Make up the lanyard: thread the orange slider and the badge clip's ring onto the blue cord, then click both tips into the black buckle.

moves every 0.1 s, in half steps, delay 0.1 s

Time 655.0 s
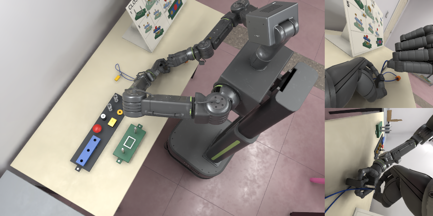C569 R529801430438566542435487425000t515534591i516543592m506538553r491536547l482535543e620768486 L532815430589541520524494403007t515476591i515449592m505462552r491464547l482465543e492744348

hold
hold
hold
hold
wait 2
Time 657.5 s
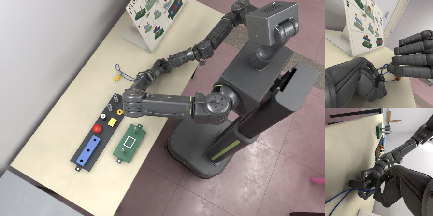C569 R530803430439567541435487425000t515534591i516543592m506538553r491536547l482535543e621768486 L532815430589541520524494403007t515476591i515449592m505462552r491464547l482465543e492744348

hold
hold
hold
hold
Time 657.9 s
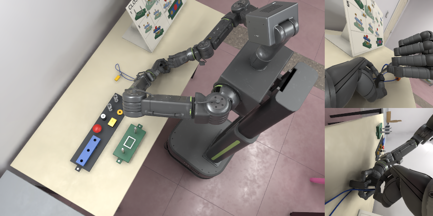C569 R530803430439567541435487425000t515534591i516543592m506538553r491536547l482535543e621768486 L532815430589541520524494403007t515476591i515449592m505462552r491464547l482465543e492744348

hold
hold
hold
hold
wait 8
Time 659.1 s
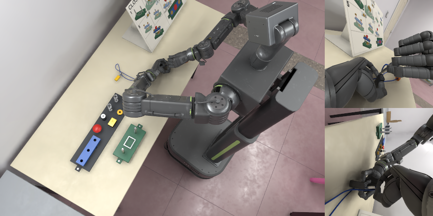C569 R530803430439567541435487425000t515534591i516543592m506538553r491536547l482535543e621768486 L532815430589541520524494403007t515476591i515449592m505462552r491464547l482465543e492744348

hold
hold
hold
hold
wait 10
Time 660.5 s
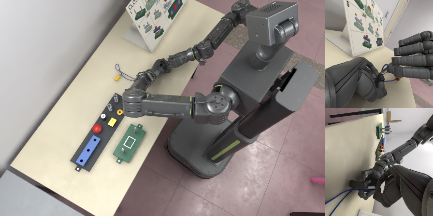C569 R530803430439567541435487425000t515534591i516543592m506538553r491536547l482535543e621768486 L532815430589541520524494403007t515476591i515449592m505462552r491464547l482465543e492744348

hold
hold
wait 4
R500498500
R500496500
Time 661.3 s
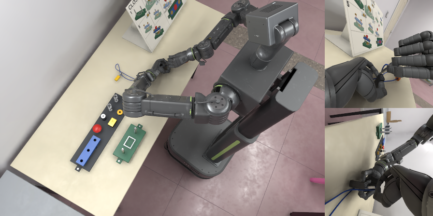C569 R530803430439567541435487425000t515534591i516543592m506538553r491536547l482535543e621768486 L532815430589541520524494403007t515476591i515449592m505462552r491464547l482465543e492744348

R501492499
R503492500
hold
R501496499
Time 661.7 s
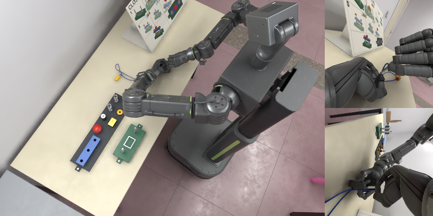C569 R530802430439567541435487425000t515534591i516543592m506538553r491536547l482535543e620768486 L532815430589541520524494403007t515476591i515449592m505462552r491464547l482465543e492744348

hold
hold
hold
hold
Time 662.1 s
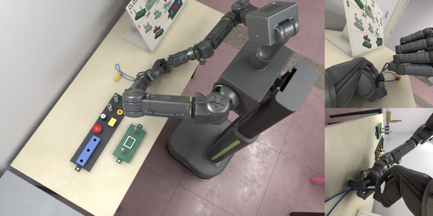C569 R530802430439567541435487425000t515534591i516543592m506538553r491536547l482535543e620768486 L532815430589541520524494403007t515476591i515449592m505462552r491464547l482465543e492744348

R508490494
R516484488
R528486477495506493500
R539498468489510485500
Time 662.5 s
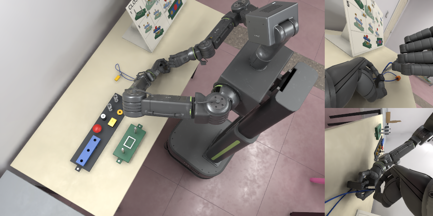C569 R533800428439568541435487426000t515534591i516543592m506538553r491536547l482535543e621768486 L532815430589541520524494403007t515476591i515449592m505462552r491464547l482465543e492744348

R539512465479518473500
R534522468470524465500
R527528473465530458500e472516483
R524530473462530455500e472514483
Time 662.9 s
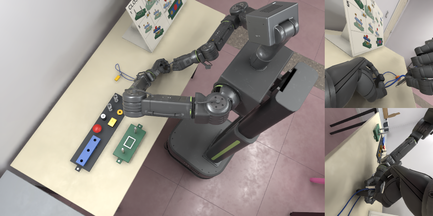C569 R539803423458584536423489437000t515534591i516543592m506538553r491536547l482535543e618772483 L532815430589541520524494403007t515476591i515449592m505462552r491464547l482465543e492744348

R523530475461532457500e476514484
R521530476459532458500
R520530478457532464500
R519530482454534470500
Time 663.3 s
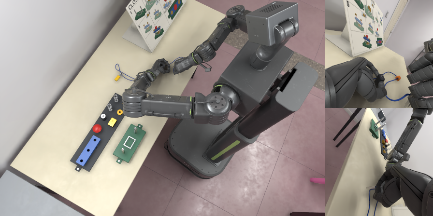C569 R543809419483596522412496452000t515534591i516543592m506538553r491536547l482535543e615774481 L532815430589541520524494403007t515476591i515449592m505462552r491464547l482465543e492744348

R517530483452536476500
R515528486449536482500
R513528485450536484500
R512526487453532487500
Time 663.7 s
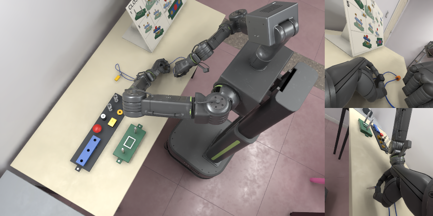C569 R546815415500600491403498475000t515534591i516543592m506538553r491536547l482535543e622778478 L532815430589541520524494403007t515476591i515449592m505462552r491464547l482465543e492744348

R509526492464526489500
R506524500477516493500
R502522504487508496500
R500520506493504499500
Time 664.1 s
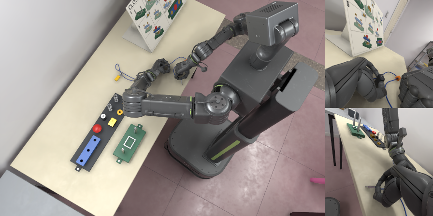C569 R548818413504597474401500486000t515534591i516543592m506538553r491536547l482535543e626780477 L532815430589541520524494403007t515476591i515449592m505462552r491464547l482465543e492744348

R500518506
R500518506497502500500
R502512504
hold
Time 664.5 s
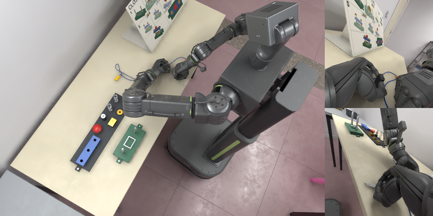C569 R547822414504596472401500488000t515534591i516543592m506538553r491536547l482535543e628780477 L532815430589541520524494403007t515476591i515449592m505462552r491464547l482465543e492744348

hold
hold
hold
Rt501508495i501492494
Rt500502497i500499497m500499504r500498502l501499503
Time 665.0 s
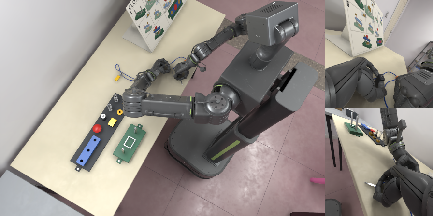C569 R547822414503596471401500488000t515534591i517543592m506538553r491536547l482535543e628780477 L532815430589541520524494403007t515476591i515449592m505462552r491464547l482465543e492744348

Rt500495499i499507499m500498507r501497504l500499503
Rt500493500i498510500m500500505r500499504l500499505
Rt500492501i498510501m500500505r500500503l500499504
Rt500496501i499505501m500500504r500500502
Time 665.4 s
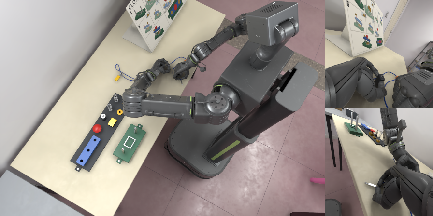C569 R547822414503596471401500488004t515528590i515552591m506537559r491534552l482533548e628780477 L532815430589541520524494403007t515476591i515449592m505462552r491464547l482465543e492744348

Ri500501500r500500502l501500502
hold
Rr500500502l500500501
hold
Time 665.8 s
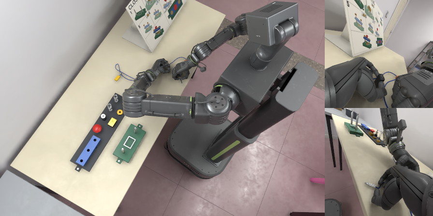C569 R547822414503596471401500488006t515526590i515553592m506536562r492534554l482533550e628780477 L532815430589541520524494403007t515476591i515449592m505462552r491464547l482465543e492744348

hold
Rr500500501
hold
R501498499
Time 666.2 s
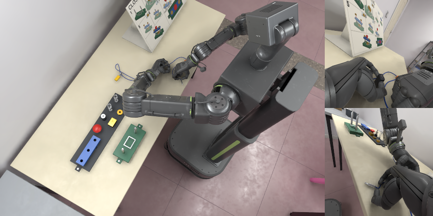C569 R547822414503596471401500488006t515526590i515553592m506536562r492534555l482533550e628780477 L532815430589541520524494403007t515476591i515449592m505462552r491464547l482465543e492744348

hold
R501496499
hold
hold
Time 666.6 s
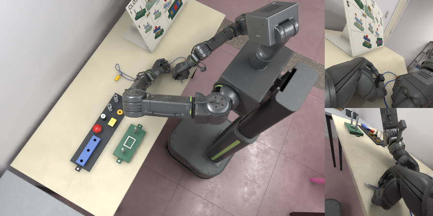C569 R547822414503596471401500488006t515526590i515553592m506536562r492534556l482533550e628780477 L532815430589541520524494403007t515476591i515449592m505462552r491464547l482465543e492744348

hold
hold
hold
hold
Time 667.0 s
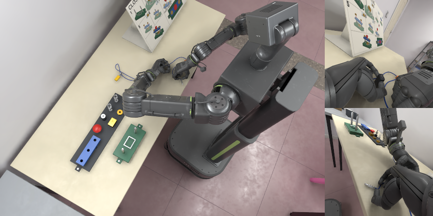C569 R547822414503596471401500488006t515526590i515553592m506536562r492534556l482533550e628780477 L532815430589541520524494403007t515476591i515449592m505462552r491464547l482465543e492744348

hold
hold
hold
hold
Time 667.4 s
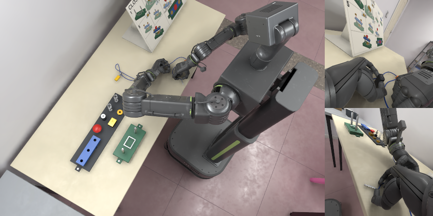C569 R547822414503596471401500488006t515526590i515553592m506536562r492534556l482533550e628780477 L532815430589541520524494403007t515476591i515449592m505462552r491464547l482465543e492744348

hold
hold
R502498494497492500500
R505498491494484500500
R506498487493476499500
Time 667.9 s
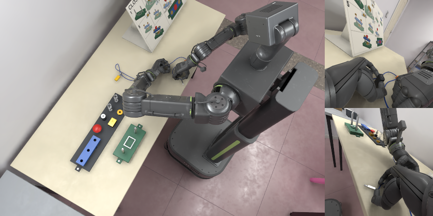C569 R548822414504596471401500486006t515526590i515553592m506536562r492534556l482533550e628780477 L532815430589541520524494403007t515476591i515449592m505462552r491464547l482465543e492744348

R506500484491472498500
R505502486493478499500
R504504490496486499500
hold
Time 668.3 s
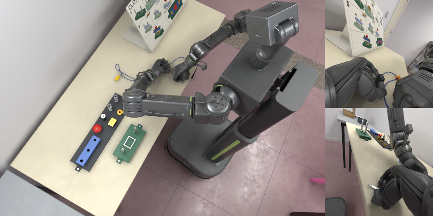C569 R549822412509594468404500473006t515526590i515553592m506536562r492534556l482533550e626778479 L532815430589541520524494403007t515476591i515449592m505462552r491464547l482465543e492744348

R503502497
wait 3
R503500500
R504502498
hold
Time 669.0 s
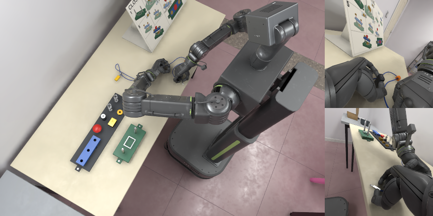C569 R549822411510594467405500470006t515526590i515553592m506536562r492534556l482533550e625778479 L532815430589541520524494403007t515476591i515449592m505462552r491464547l482465543e492744348

hold
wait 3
Rt500504500i500495500
hold
hold
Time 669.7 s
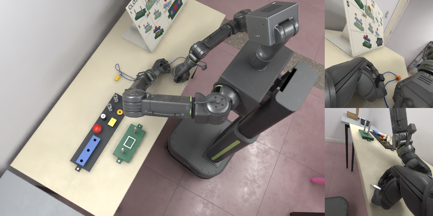C569 R549822411510594467404500470003t515528590i515551592m506536562r492534556l482533550e626778479 L532815430589541520524494403007t515476591i515449592m505462552r491464547l482465543e492744348

Rt500502500i501495500
Rt500502500
Rt500503500i501495500
Rt500499500i500499500
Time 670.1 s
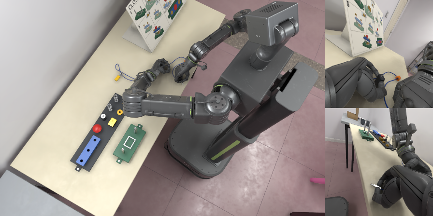C569 R549822411510594467404500470000t515531590i516546592m506536562r492534556l482533550e626778479 L532815430589541520524494403007t515476591i515449592m505462552r491464547l482465543e492744348

Rt500503498i500497497m500500499r500500499l501500499
Rt501507496i501493495m500500497r500500497l501500498
Rt501509495i502492494
Rt501507496i502493496m500500497l501500498
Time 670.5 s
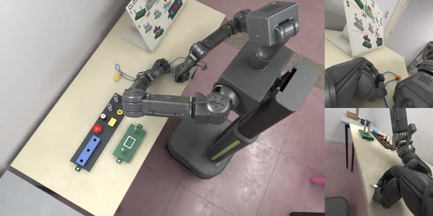C569 R549823411510594467404500470000t515531590i516545591m506536561r492534554l482533549e626778479 L532815430589541520524494403007t515476591i515449592m505462552r491464547l482465543e492744348

Rt500505498i501495498m500500497r500500498l500500498
Rt500504499i500496499r500500498
Rm500500497r500500498l500500498
Ri500496498r500500498
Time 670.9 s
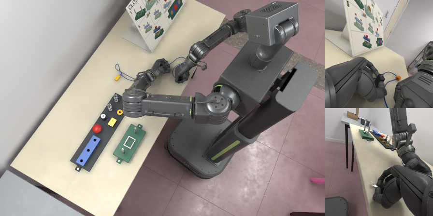C569 R549822411510594467404500470000t515531590i516545592m506536557r492534551l482533547e626778479 L532815430589541520524494403007t515476591i515449592m505462552r491464547l482465543e492744348

Rt501505498i501495497m500500497r500500498l500501498
Rt501504498i501496497r500500498
Rm500501498r500501498l500501498
R501498499
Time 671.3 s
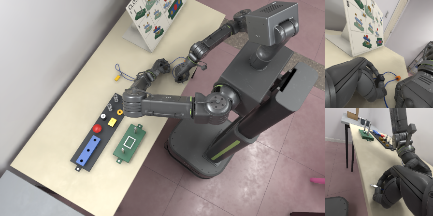C569 R549822411510594467404500470000t515531590i516545592m506537554r492534549l482534544e626778479 L532815430589541520524494403007t515476591i515449592m505462552r491464547l482465543e492744348

R501488499l500501499
R500476500503498503500i500496498r500501499
R497466503513494512500
R493462507527490524500
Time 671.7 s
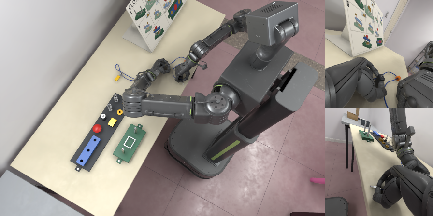C569 R549819411509595470405499469000t515531590i516545592m506537553r492535547l482535543e625777480 L532815430589541520524494403007t515476591i515449592m505462552r491464547l482465543e492744348

R494462510536488535500
R492464512542486540500e500494506
R492468512543484541500
R489470512545484540500
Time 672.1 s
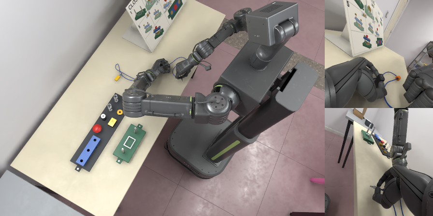C569 R547814414492599489409488461000t515531590i516545592m506537553r492535547l482535543e625776480 L532815430589541520524494403007t515476591i515449592m505462552r491464547l482465543e492744348

R487472515546484541500
R485474516546484541500
R484478518546484541500
R484482518545484540500
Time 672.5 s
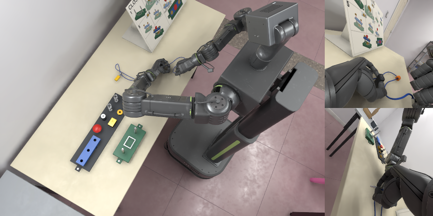C569 R544809417468594513417479448000t515531590i516545592m506537553r492535547l482535543e626777480 L532815430589541520524494403007t515476591i515449592m505462552r491464547l482465543e492744348

R481484521543484541500
R481484521545484543500
R480486522546484541500
R480486522546484541500
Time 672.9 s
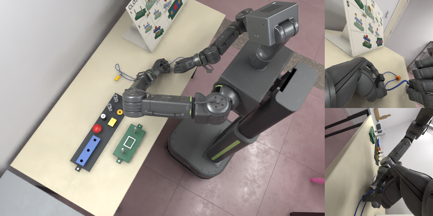C569 R539806422442574534430475433000t515531590i516545592m506537553r492535547l482535543e630777480 L532815430589541520524494403007t515476591i515449592m505462552r491464547l482465543e492744348

R477492525545484540500e516498501
R473498527542484540500e516498501
R473504527537486536500
R475506526531488528500
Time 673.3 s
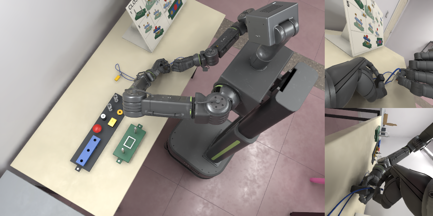C569 R534804426425551543441478422000t515531590i516545592m506537553r492535547l482535543e632777480 L532815430589541520524494403007t515476591i515449592m505462552r491464547l482465543e492744348

R480508520524492521500
R485506516516494515500
R492504509510498509500
hold
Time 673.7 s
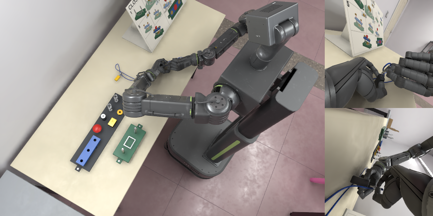C569 R531805430418535545447483417000t515531590i516545592m506537553r492535547l482535543e634778479 L532815430589541520524494403007t515476591i515449592m505462552r491464547l482465543e492744348

hold
hold
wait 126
R501500499498500496500
R501498496498500490500
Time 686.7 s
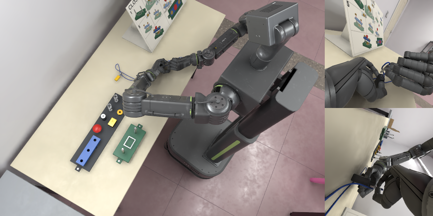C569 R530805431418534545447483417000t515531590i516545592m506537553r492535547l482535543e634778478 L532815430589541520524494403007t515476591i515449592m505462552r491464547l482465543e492744348

R501498493498498482500
R502498491496498478500
R502498494496500478500
R502498494496500480500
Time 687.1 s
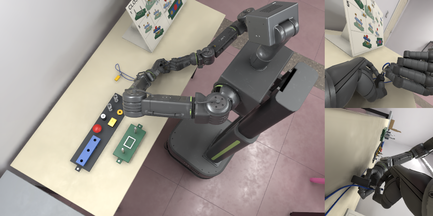C569 R530805430420541544446486417000t515531590i516545592m506537553r492535547l482535543e631776481 L532815430589541520524494403007t515476591i515449592m505462552r491464547l482465543e492744348

hold
hold
R503500497500500497500
hold
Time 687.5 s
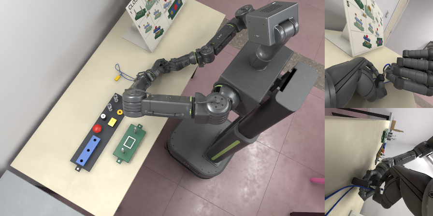C569 R531805429424549544445490417000t515531590i516545592m506537553r492535547l482535543e627774482 L532815430589541520524494403007t515476591i515449592m505462552r491464547l482465543e492744348

hold
hold
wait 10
Rt501503499i501495497
hold
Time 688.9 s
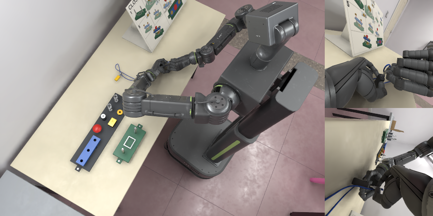C569 R531805429425549544445490417000t515531590i516545592m506537553r492535547l482535543e627774482 L532815430589541520524494403007t515476591i515449592m505462552r491464547l482465543e492744348

hold
hold
hold
hold
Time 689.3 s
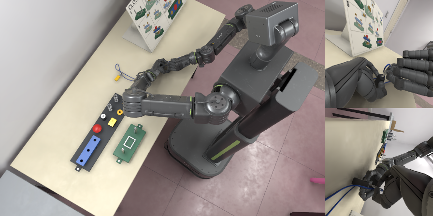C569 R531805429425549544445490417000t515530591i516544591m506537553r492535547l482535543e627774482 L532815430589541520524494403007t515476591i515449592m505462552r491464547l482465543e492744348

hold
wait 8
Rt500504497i501497498
hold
hold
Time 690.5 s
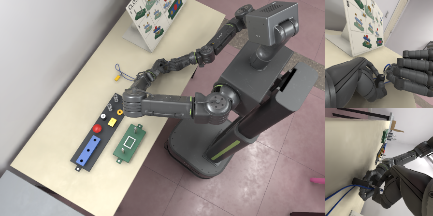C569 R531805429425549544445490417000t515530591i516544591m506537553r492535547l482535543e627774482 L532815430589541520524494403007t515476591i515449592m505462552r491464547l482465543e492744348

hold
hold
hold
hold
